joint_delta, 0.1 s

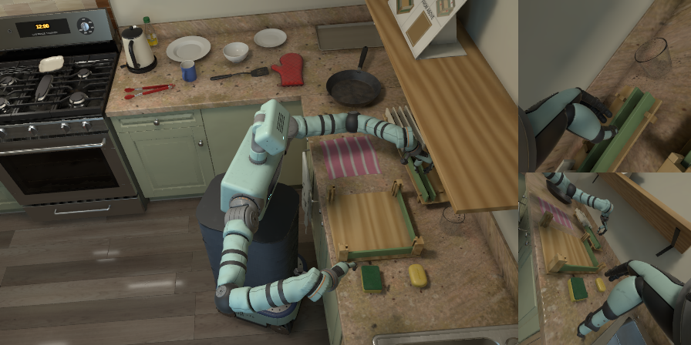R joints 34 91 5 98 153 -91 -8, 450 -353 1142, 11 19 -98, 51 83 22, 81, tips 13 -10 103, 18 89 104, 3 90 105. L joints 76 51 -36 84 83 -112 86, 647 247 1052, 1 1 -100, -97 -24 -1, 15, tips 13 -25 104, 18 -53 106, 3 -53 105. Torso joints 221. Base. Camera 508 -1023 2421, -27 60 -76, 94 34 -7

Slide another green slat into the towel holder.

R500500500500500500500500t500500500i500500500m500500500 L502510496459482492534500t500501500i500500500m500500500 B500500500
